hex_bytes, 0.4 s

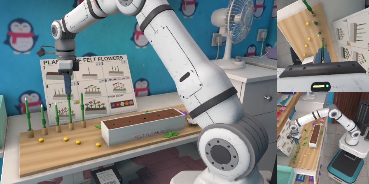R -266 273 845, -1 100 0, -19 0 98, 6. Base. Camera 454, 0 31 95, 100 -1 0

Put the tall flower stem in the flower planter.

6077825A48007FF7AAF1B800800800
